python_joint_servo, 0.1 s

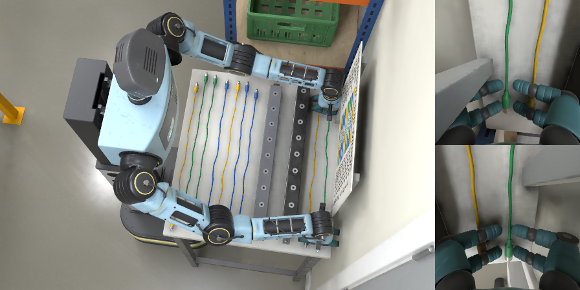R joints 50 14 -35 44 33 -81 14, 611 -232 -3, 10 0 -100, 99 -1 10, 11, tips 19 -14 109, 19 13 109, -19 15 109, -19 -16 108. L joints 46 6 -16 45 15 -84 6, 611 231 -1, 10 -1 -99, -99 1 -10, 12, tips 19 14 109, 19 -13 109, -19 -15 109, -19 16 109. Torso joints 777. Base. Camera 406 -585 1849, -9 32 -94, 99 14 -4
right.servo_j([0.877, 0.236, -0.618, 0.773, 0.583, -1.406, 0.245])
right.gripper.move(0.011)
right.move_thumb(0.019, -0.014, 0.109)
right.move_index(0.019, 0.013, 0.109)
right.move_middle(-0.019, 0.015, 0.109)
right.move_ring(-0.019, -0.016, 0.108)
left.servo_j([0.809, 0.111, -0.273, 0.786, 0.266, -1.463, 0.107])
left.gripper.move(0.012)
left.move_thumb(0.019, 0.014, 0.109)
left.move_index(0.019, -0.013, 0.109)
left.move_middle(-0.019, -0.015, 0.109)
left.move_ring(-0.019, 0.016, 0.109)
torso.move(0.777)
base.move(0.000, 0.000, 0.000)

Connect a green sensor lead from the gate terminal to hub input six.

right.servo_j([0.888, 0.226, -0.619, 0.744, 0.582, -1.397, 0.238])
right.gripper.move(0.021)
right.move_thumb(0.019, -0.019, 0.109)
right.move_index(0.019, 0.019, 0.109)
right.move_middle(-0.019, 0.019, 0.109)
right.move_ring(-0.019, -0.018, 0.109)
left.servo_j([0.823, 0.107, -0.274, 0.757, 0.266, -1.451, 0.102])
left.gripper.move(0.022)
left.move_thumb(0.019, 0.019, 0.109)
left.move_index(0.019, -0.019, 0.108)
left.move_middle(-0.019, -0.018, 0.109)
left.move_ring(-0.019, 0.019, 0.109)
